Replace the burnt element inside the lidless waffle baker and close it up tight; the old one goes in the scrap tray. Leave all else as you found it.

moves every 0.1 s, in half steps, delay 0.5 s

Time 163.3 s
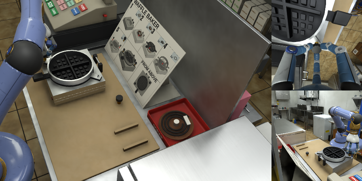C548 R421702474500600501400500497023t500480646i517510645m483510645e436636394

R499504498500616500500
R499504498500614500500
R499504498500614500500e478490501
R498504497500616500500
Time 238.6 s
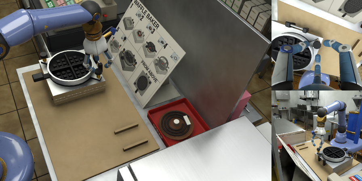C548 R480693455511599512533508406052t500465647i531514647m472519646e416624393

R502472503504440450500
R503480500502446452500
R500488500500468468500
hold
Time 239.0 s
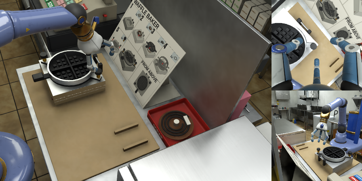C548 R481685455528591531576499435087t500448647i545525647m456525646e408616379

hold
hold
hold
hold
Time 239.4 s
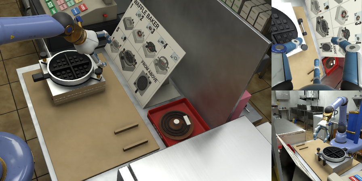C548 R481680456542577547590470469089t500448647i546526647m455526646e402612369

hold
hold
hold
hold
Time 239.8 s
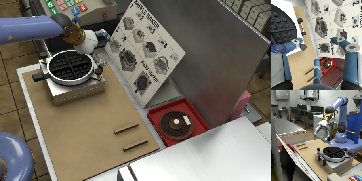C548 R481679457543577548590468471089t500448647i546526647m455526646e401612368

hold
hold
hold
hold
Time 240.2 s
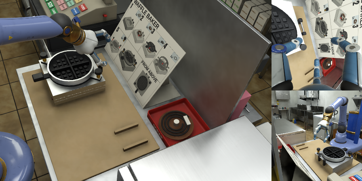C548 R481679457543577548590468471089t500448647i546526647m455526646e401612368

done
